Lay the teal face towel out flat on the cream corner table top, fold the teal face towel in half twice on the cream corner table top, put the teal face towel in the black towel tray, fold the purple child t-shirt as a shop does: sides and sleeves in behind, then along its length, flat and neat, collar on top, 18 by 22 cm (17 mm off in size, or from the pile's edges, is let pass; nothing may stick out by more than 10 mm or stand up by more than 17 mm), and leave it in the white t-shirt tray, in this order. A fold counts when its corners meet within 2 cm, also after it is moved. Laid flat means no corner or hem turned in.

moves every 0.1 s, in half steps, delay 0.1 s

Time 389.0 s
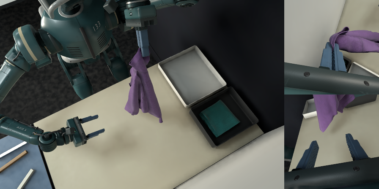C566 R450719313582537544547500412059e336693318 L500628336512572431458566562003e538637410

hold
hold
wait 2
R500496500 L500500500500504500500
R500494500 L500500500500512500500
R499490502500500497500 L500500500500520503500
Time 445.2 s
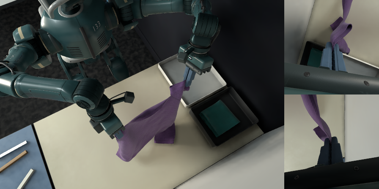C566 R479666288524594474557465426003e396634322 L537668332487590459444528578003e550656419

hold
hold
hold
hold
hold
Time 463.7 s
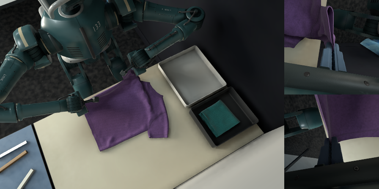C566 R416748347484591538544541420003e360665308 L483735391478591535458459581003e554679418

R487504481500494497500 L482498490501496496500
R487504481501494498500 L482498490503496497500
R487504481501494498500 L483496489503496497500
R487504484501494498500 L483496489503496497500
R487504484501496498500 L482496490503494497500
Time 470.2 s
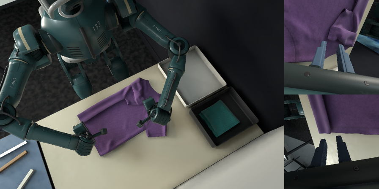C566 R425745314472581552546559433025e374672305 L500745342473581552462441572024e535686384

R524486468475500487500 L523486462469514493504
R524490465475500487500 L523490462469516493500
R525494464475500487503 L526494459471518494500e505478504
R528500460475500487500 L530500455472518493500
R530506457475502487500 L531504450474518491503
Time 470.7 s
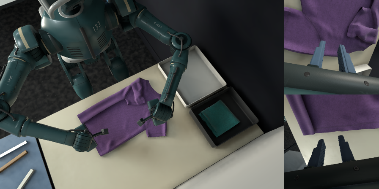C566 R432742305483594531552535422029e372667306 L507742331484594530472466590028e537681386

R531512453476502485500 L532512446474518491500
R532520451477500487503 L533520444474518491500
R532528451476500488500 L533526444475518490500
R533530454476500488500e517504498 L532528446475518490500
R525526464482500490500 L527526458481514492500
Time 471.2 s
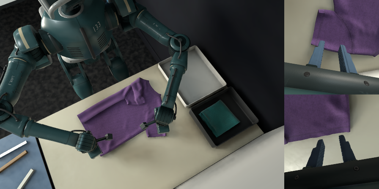C566 R441747292495600508554510416032e374667306 L516747316496600508487491599031e535681384

R517520473488500493500 L519520471487510494500
R509512486493500496500 L509512486
hold
L500500500498500499500
hold
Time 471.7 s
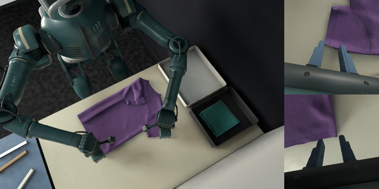C566 R444751287500600500554500416032e377668306 L519750311500600500494500600031e535683383

hold
R500504500 L500504500
R500510500502500501500 L500512500503500500500
R500518500 L501520498
R500522500504502501500 L501524498504500501500
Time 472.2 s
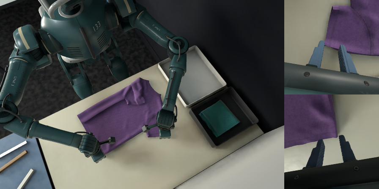C566 R444752287499600501554501416032e377669306 L520752310501600501494499600031e534684383

R500522500 L500526500
R502522501502500501500 L500524500503500500500
R502524501503500503500 L501524498504500501500
R500522500 L501526498504500501500e488508490
R500518500 L500520500
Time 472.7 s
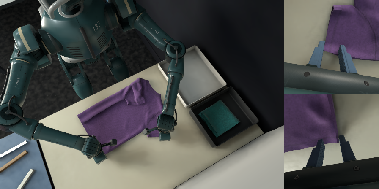C566 R444759287498600504553505415032e380673305 L520759310500600504494496600031e532688381

R500512500502500501500 L500512500
R500506500
L500502497502500501500
L498500499
hold
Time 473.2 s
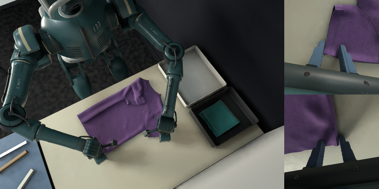C566 R444761287497600505553506415032e381675305 L520762310499600505494495600031e530689380

hold
hold
R500500500500500500497 L500502500
R500502500500500500496 L500504500
R500504500 L500504500
R500506500500500500503 L500504500
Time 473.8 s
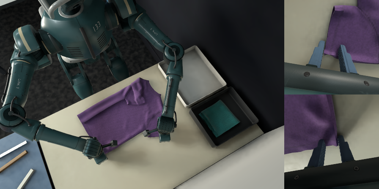C566 R444761287497600505553506415028e381675305 L520762310499600506494494600031e530689380

R500506500 L500504500
R499506502 L500506500
L500506500
L502506501
hold
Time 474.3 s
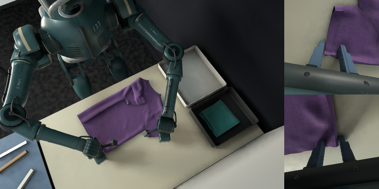C566 R444762287497600505553505415031e381675305 L520763310499600505494495600031e530690379

hold
R500506500500500500493 L500506500500500500493
hold
R500506500500500500490
hold
R498504499500500500504 L500504500500500500496
hold
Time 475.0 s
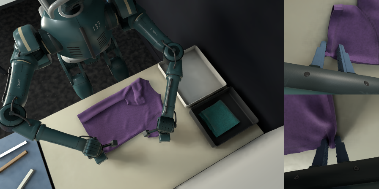C566 R444762287497600505553505415017e381675305 L520763310499600505494494600024e530690379

R500506500
hold
R500504500500500500493 L501506498500500500494
hold
hold
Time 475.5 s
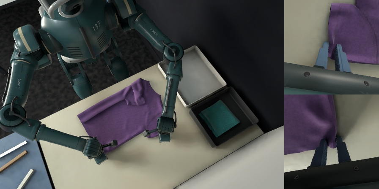C566 R444762287497600505553505415016e381675305 L520763310499600506494494600015e530690379

hold
R498506499500500500496 L500506500498500499495
hold
hold
R500504500 L501504498
R500504500500500500496 L503504500500500500497
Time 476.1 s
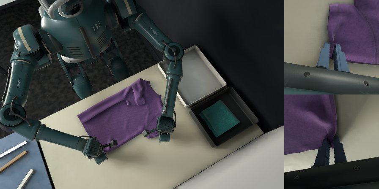C566 R444762287497600505553505415011e381675305 L520763310500600505494495600010e530690380

hold
R498506499 L500506500
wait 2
R498504499500500500490
hold
R500506500
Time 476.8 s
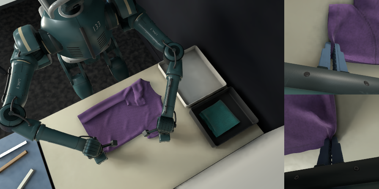C566 R444762287498600505553505415003e381675305 L520763310500600505494495600007e530690380

hold
hold
hold
R498504499
hold
L500504500
R500506500
hold
L502506501
hold
R498504499
hold
hold
R500506500
hold
hold
hold
hold
R500504500
hold
hold
hold
hold
hold
hold
R498506499
hold
R500504500
hold
hold
hold
hold
R500506500
hold
hold
R498504499
hold
hold
R500506500
hold
hold
hold
R500504500
hold
hold
hold
hold
hold
hold
hold
R498506499
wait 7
L500502500
hold
hold
hold
L500500500
hold
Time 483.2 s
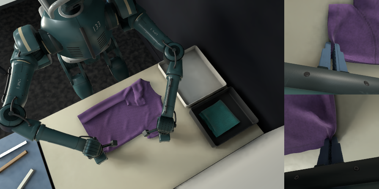C566 R444762287497600505553505415003e380675305 L520762310500600505494495600006e530690380

hold
hold
L501502498500500500504
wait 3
L500502500500500500495
L500502500500500500495
L500502500500500500495
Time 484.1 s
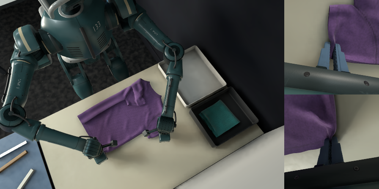C566 R444762287497600505553505415003e380675305 L520763310500600505494495600009e530690380

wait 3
L500500500500500500490
hold
hold
R500504500
R499500502504498501500 L499494502503496503500
R499496502506498502500 L497484503506494505500
R497490503507500504500 L494470508508492506500
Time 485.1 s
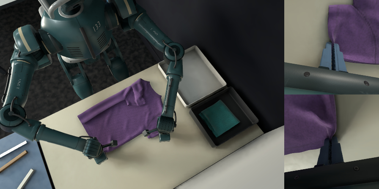C566 R444762287497600506554506416003e381676305 L520762311499600506493494600004e530689380

R496482505509500505500 L491458514509488508500
R496480505507500504500 L492456516509486505500
R495484506505498504500 L488458518506486502500
R494486508 L485460521503486500500
R495486509500500500500 L487460523503486500500
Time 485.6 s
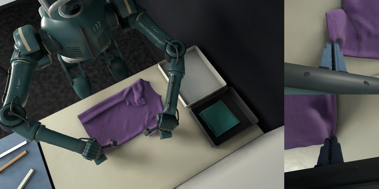C566 R443758288493599512554514417003e381675305 L517752314493599512482487597004e532685381

R495488509 L484462526503488500500
R495490509498500499500 L483466527501488498500e519474518
R494490511497500497500 L481468529501486498500
R493490512 L482470532501484498500
R493492512497500497500 L480474533501484498500
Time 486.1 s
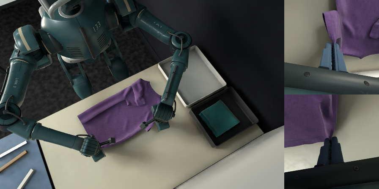C566 R442754291494599511554512417003e378672305 L513741321493599513470486594004e537679386

R493492512494500498500 L478480533501484498500
R490494512493500496500 L475484536498484496500
R491494514491500495500 L477486538495482493500
R491494514489500494500 L477488538494482492500
R491494514487500494500 L478490536494484492500
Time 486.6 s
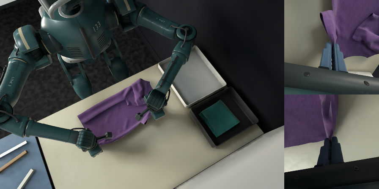C566 R439752294497600506554507416003e372669306 L507736330495599511456488589004e542676393

R490496512487500494500 L477492538492484491500
R491498514486500491500 L477496538492482491500e510486519
R491500514486500491500 L477500538492482491500e509482518
R491500514484500492500e481486505 L475504536492482491500e507490514
R491502514484500492500 L478508536491482492500
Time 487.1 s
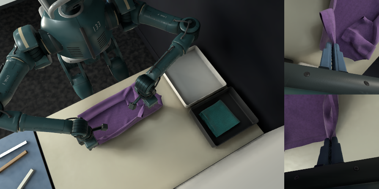C566 R437751298505600492554491416003e365666307 L500734341503600502440501580004e546672398

R493504512485500490500 L479514535489482491500
R493506512485500490500 L478518533490482490500
R493506512485500490500 L478520533492484491500
R491506511485500490500e479516503 L479524535491484492500
R492508509485500490500e475530502 L479524532489484491500
